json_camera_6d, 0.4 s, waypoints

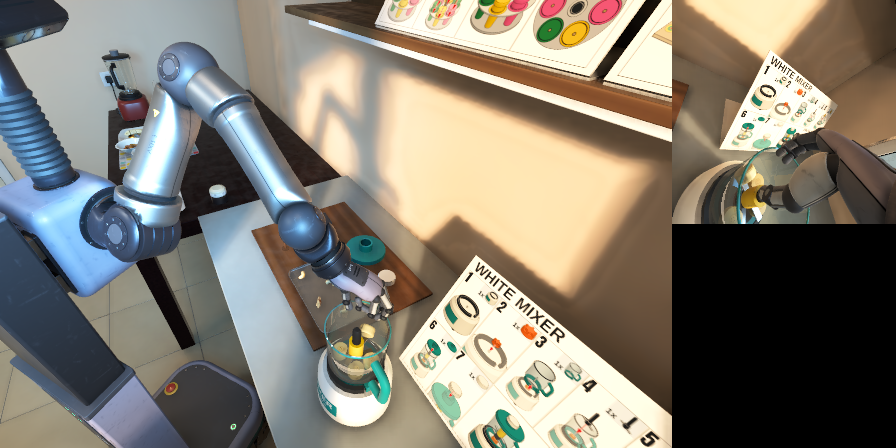R 49 149 590, 2 78 63, 95 18 -24, 39, tips 13 14 105, 20 65 105, 5 66 105, -8 34 54. Base. Camera 726, -1 -78 -62
{"arm": {"position": [0.049, 0.149, 0.590], "rotation": [0.298, -0.603, 0.740, 0.954, 0.175, -0.241], "gripper": 0.039, "thumb": [0.013, 0.014, 0.105], "index": [0.020, 0.065, 0.105], "middle": [0.005, 0.066, 0.105], "ring": [-0.008, 0.034, 0.054]}, "base": [0.000, 0.000, 0.000]}

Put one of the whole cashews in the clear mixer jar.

{"arm": {"position": [0.044, 0.109, 0.587], "rotation": [0.337, -0.591, 0.733, 0.941, 0.206, -0.267], "gripper": 0.042, "thumb": [0.013, 0.012, 0.105], "index": [0.020, 0.067, 0.106], "middle": [0.005, 0.067, 0.105], "ring": [-0.008, 0.034, 0.056]}, "base": [0.000, 0.000, 0.001]}
